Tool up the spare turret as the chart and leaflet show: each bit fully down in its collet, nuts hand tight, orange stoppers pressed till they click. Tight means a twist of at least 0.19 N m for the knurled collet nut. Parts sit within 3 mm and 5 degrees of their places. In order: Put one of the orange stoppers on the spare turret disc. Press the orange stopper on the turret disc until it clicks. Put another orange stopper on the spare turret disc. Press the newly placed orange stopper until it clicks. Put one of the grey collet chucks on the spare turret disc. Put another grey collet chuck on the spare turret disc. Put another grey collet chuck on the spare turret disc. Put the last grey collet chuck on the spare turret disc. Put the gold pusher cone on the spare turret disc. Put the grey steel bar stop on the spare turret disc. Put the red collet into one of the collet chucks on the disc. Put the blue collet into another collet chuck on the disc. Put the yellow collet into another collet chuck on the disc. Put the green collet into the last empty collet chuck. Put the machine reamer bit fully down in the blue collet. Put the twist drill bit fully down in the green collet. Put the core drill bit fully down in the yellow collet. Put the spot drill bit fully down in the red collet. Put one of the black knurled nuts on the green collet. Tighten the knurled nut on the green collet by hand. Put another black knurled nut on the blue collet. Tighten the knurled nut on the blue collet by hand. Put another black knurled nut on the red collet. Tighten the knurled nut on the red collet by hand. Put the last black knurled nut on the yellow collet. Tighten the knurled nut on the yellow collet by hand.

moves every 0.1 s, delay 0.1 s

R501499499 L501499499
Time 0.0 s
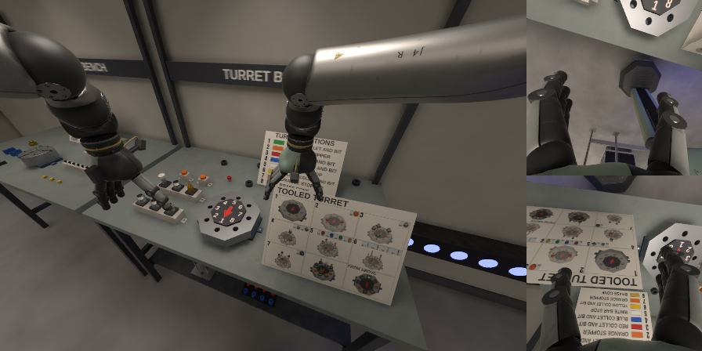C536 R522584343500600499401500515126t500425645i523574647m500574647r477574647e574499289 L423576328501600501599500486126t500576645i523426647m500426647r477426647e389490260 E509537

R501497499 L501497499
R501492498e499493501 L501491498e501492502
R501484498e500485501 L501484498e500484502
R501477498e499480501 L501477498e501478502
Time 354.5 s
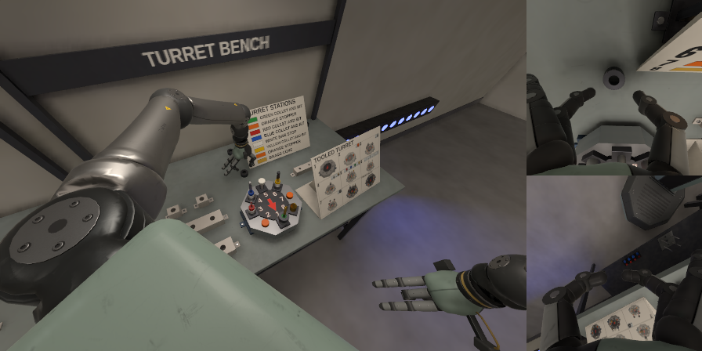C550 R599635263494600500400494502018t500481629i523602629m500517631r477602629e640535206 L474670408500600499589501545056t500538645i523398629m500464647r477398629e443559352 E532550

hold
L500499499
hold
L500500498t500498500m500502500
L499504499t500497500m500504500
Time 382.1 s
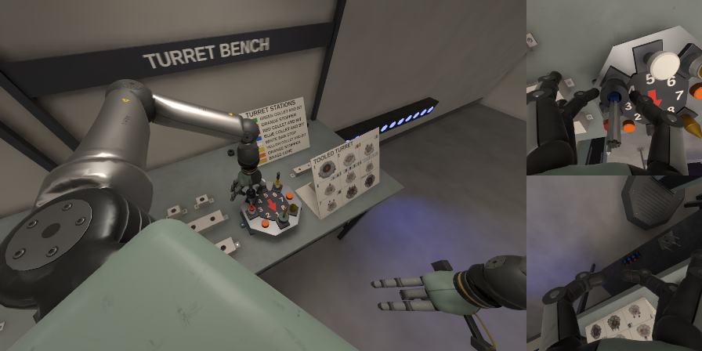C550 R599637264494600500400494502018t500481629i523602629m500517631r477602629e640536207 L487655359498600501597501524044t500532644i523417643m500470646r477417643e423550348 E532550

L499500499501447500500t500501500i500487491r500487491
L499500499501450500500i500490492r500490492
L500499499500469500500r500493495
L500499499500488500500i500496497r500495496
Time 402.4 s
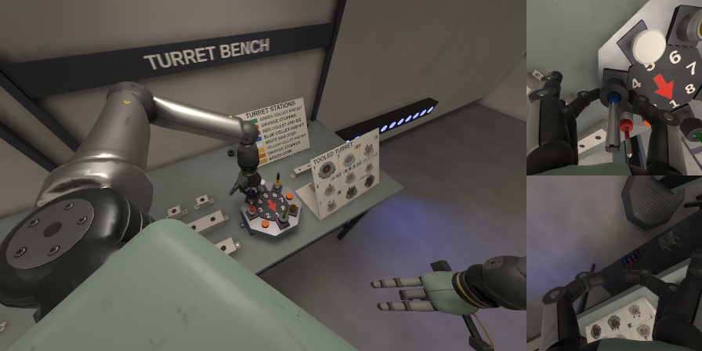C550 R599637264494600500400494502018t500481629i523602629m500517631r477602629e640536207 L487657359499600501596501473033t500526644i523420645m500475646r477417643e423551348 E532550

hold
L500499499500503499500
L500499499500506499500
L500499499500507500500
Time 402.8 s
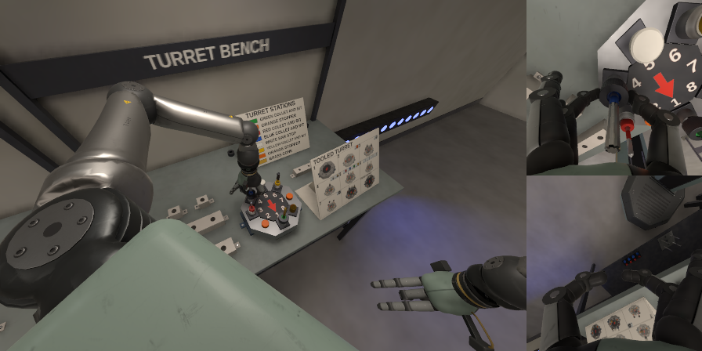C550 R599637264494600500400494502018t500481629i523602629m500518631r477602629e640536207 L487657359499600501595501469033t500526644i523420645m500475646r477417643e423551348 E532550

L500499499500506500500
L500499499500504500500
hold
hold
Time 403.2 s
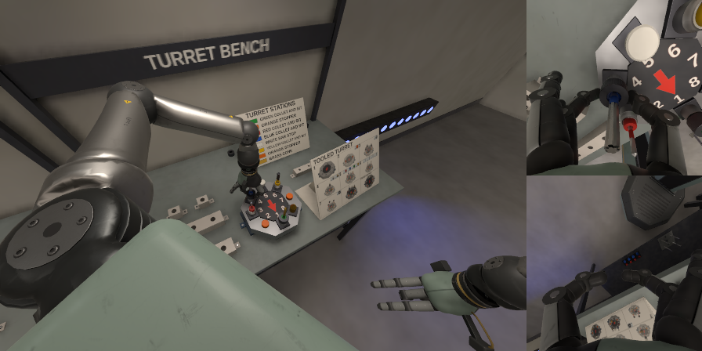C550 R599637264494600500400494502018t500481629i523602629m500518631r477602629e640536207 L487657359498600501593502464034t500526644i523420645m500475646r477417643e424551348 E532550

Lt500482494m500528489
L500499499500502499500t500499500m500501500
Lt500501500m500500501
L499499499500502500500m500501500
L499499499500502500500t500501500m500501500
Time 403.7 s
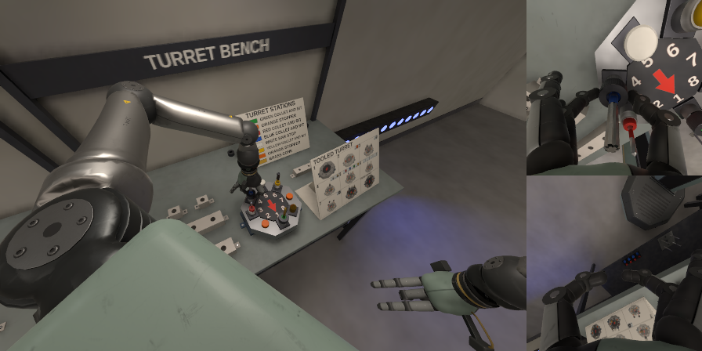C550 R599637264494600500400494502018t500481629i523602629m500517631r477602629e640536207 L487657359499600501593501462039t500528645i523420645m500472647r477417643e423551348 E532550

Lm500501499
Lt500505500i500499499m500496499r500499499
Lt500506500i500488493m500495499r500490494
Li500486492r500487492
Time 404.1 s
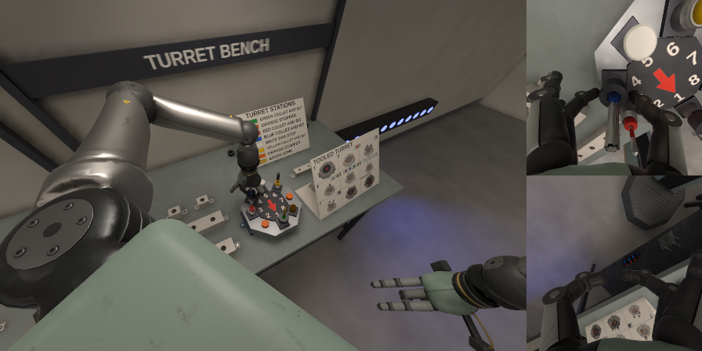C550 R599637264494600500400494502018t500481629i523602629m500518631r477602629e640536207 L487657359499600501592501461045t500532645i523417643m500469646r477414642e423551348 E532550

Lt500502500i500487491m500498500r500486490
L499497499t500502500i500491493m500498500r500491492
L499489499t500504500i500492493m500497500r500494494
L500478500i500490492r500496497e499489499
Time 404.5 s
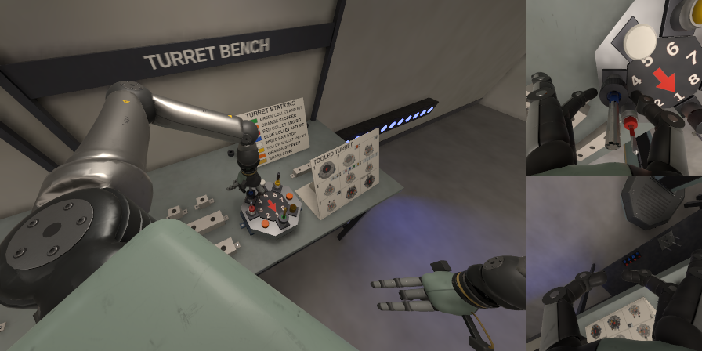C550 R599637264494600500400494502018t500481629i523602629m500517631r477602629e640536207 L486655359499600501592501461051t500535645i523406636m500466646r477403634e423550347 E532550

L500468500e497484498
Re500501502 L499461499r500496496e495482497
L499455500r500497497e496477497
L498453505502500500500e496466495
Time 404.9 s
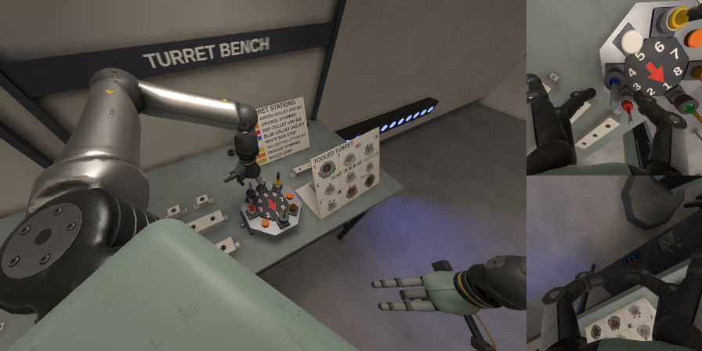C550 R599638264494600500400494502018t500481629i523602629m500518631r477602629e640537207 L487639360500600502592501461055t500537645i523398630m500465646r477399630e420542346 E532550

L489468518505498499500e491474492
L483482532509496498500
L478501540510495498500
L477517543511495497500
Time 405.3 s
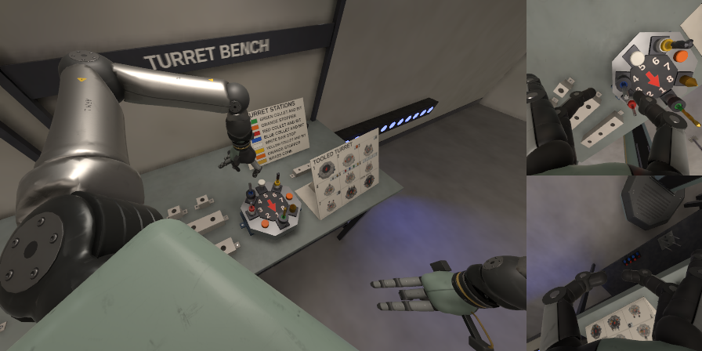C550 R599637264493600500400493502018t500481629i523602629m500517631r477602629e640537208 L482630370501599511594503465055t500537645i523398630m500465646r477398629e415535343 E532550

L478525543511496497500
L478528541511496497500
L479528540511496497500
L481528540511495497500
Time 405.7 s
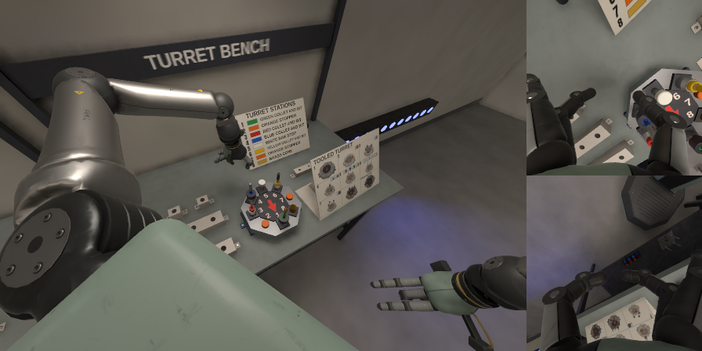C550 R599637264494600500400494502018t500481629i523602629m500517631r477602629e640537207 L472641388504597526596504471055t500537645i523398630m500465646r477398629e409542340 E532550

L481528539511495498500e497520500
L481529540510496498500
L481529541509496497500
L482527543509496497500
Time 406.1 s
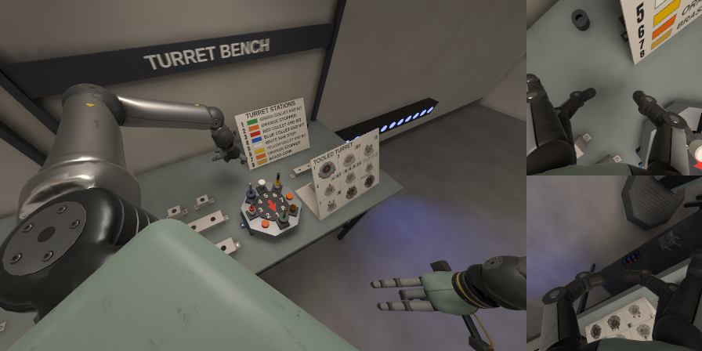C550 R599637264494600500400494502018t500481629i523602629m500518631r477602629e640537207 L462655409505591541598504480055t500537645i523398630m500465646r477398629e408551340 E532550

L484525542509496497500
L484525542508495498500
L486522540507495498500
L488519540506496498500
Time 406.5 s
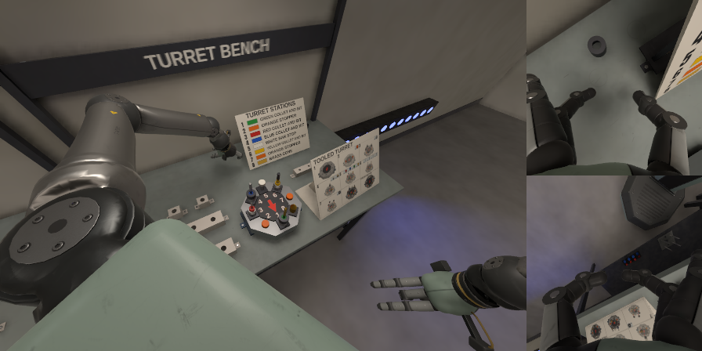C550 R599637264494600500400494502018t500481629i523602629m500517631r477602629e640537207 L455665428504586551599503487055t500537645i523398630m500465646r477398629e415557343 E532550

L489517540505496498500
L490517539505496498500
L492514534504496499500
L494510526504497499500
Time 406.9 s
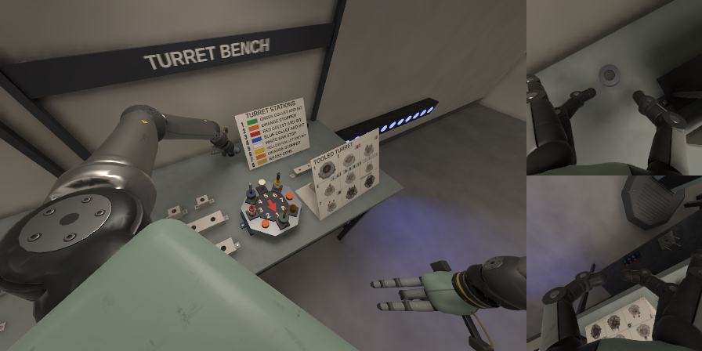C550 R599637264494600500400494502018t500481629i523602629m500517631r477602629e640537207 L450672445503583556600502493055t500537645i523398630m500465646r477398629e427567347 E532550

L497505514
hold
hold
L501499498
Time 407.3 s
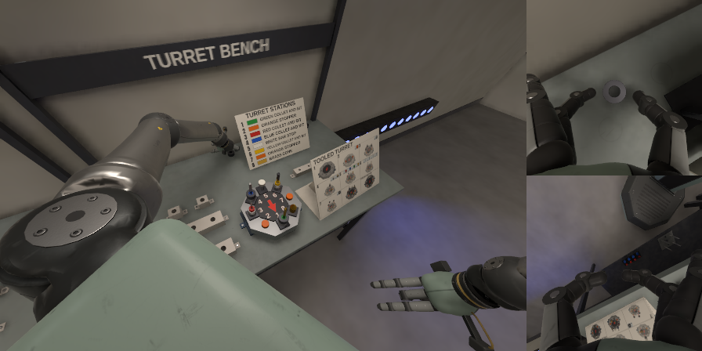C550 R599637263494600500400494502018t500481629i523602629m500518631r477602629e640537207 L448674449503582558600501494055t500537645i523398630m500465646r477398629e430570347 E532550

hold
L501500499500499500500t500498500i500499499m500501500
L501504501t500497500m500504500
L500508503500499500500t500492499i500502501m500512498r500504503e512514501
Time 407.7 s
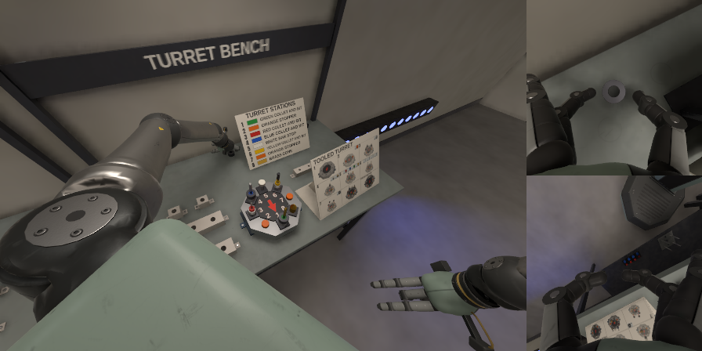C550 R599637264494600500400494502018t500481629i523602629m500517631r477602629e640537207 L449674449502582558600501495054t500537645i523398630m500465646r477398629e431570347 E532550

L500512502500499499500t500499500i500499499m500502500r500499500
L500513501500498499500i500497497m500497501
L500510500i500496496
L501508498500499500500i500496496
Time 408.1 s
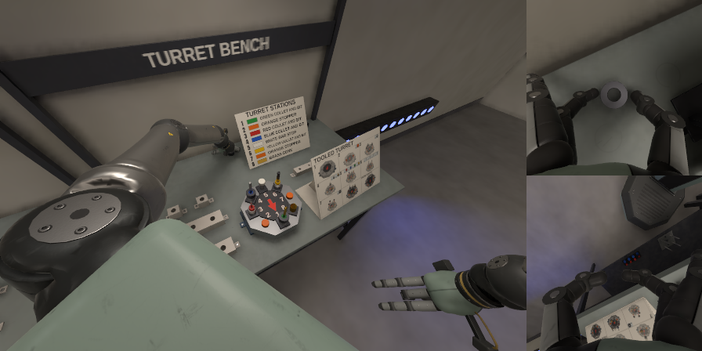C550 R599636264494600500400494502018t500481629i523602629m500517631r477602629e640536206 L449678451502582557600500497048t500534645i523400632m500468646r477397629e435575347 E532550

L500504498
hold
hold
Lt500499500i500497497m500502500
Lt500495500m500505500
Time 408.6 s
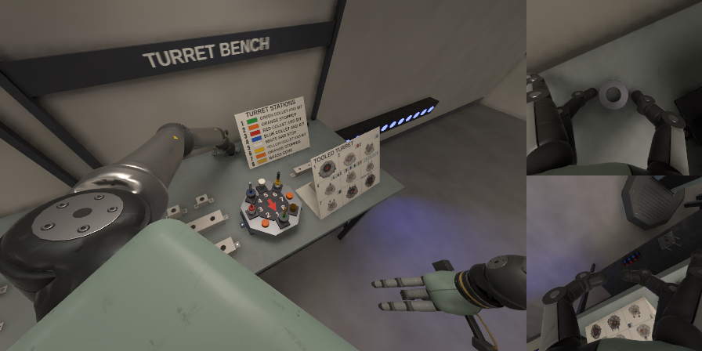C550 R599636263494600500400494502018t500481629i523602629m500517631r477602629e640536206 L449680451501582557600500497050t500535645i523401632m500467647r477397629e438577347 E532550

Lt500492500m500505500
Lt500495500m500505500
Lt500495500m500506500
Lt500498500m500501499
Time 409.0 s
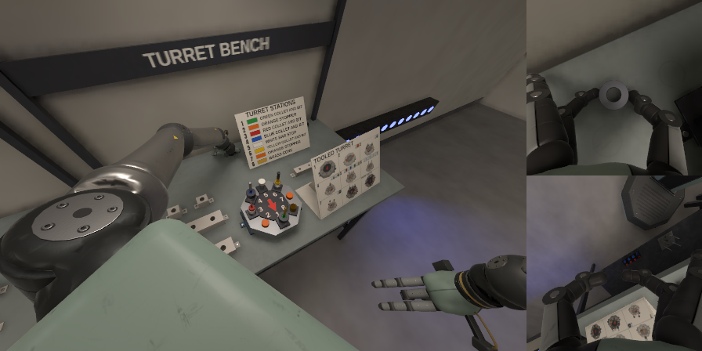C550 R599636264494600500400494502018t500481629i523602629m500517631r477602629e640536206 L449680451501582557600500497040t500529645i523401633m500472647r477397629e438577347 E532550

Lt500488497i500498498m500519494r500503503
Lt500476491i500501500m500537483r500506505
Lt500468486i500503503m500546475r500506505
Lt500470487i500504503m500542477r500506505
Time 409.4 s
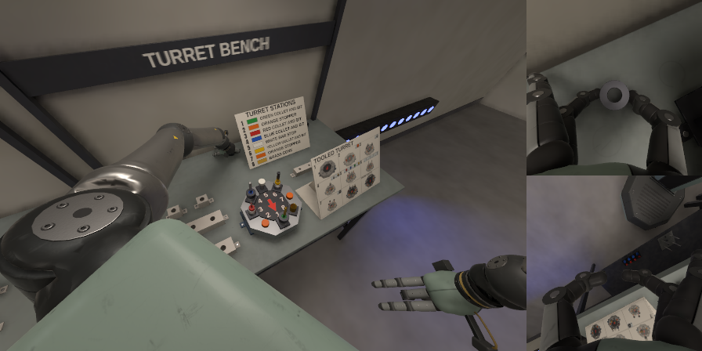C550 R599636263494600500400494502018t500481629i523602629m500517631r477602629e640536206 L449680451501582557600500497034t500527644i523405636m500475646r477402633e438577347 E532550

Lt500471488i500504503m500541479r500506505
Lt500473489i500504503m500540480r500506505
Lt500474490i500504503m500539482r500507505
Lm500538482
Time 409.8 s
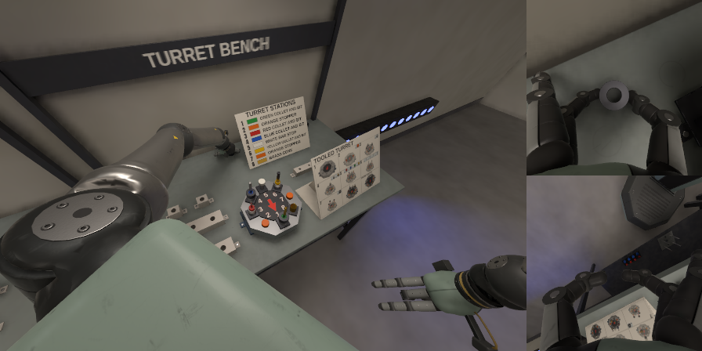C550 R599636263494600500400494502018t500481629i523602629m500517631r477602629e640536206 L449680451501582557600500497034t500526644i523409638m500475646r477406637e438577347 E532550

L500499498t500475491m500538483
L501494497m500537483
L501485496500500499500t500476491
L501476489500499498500
L503470476501498498500m500536484r500502501e458472495
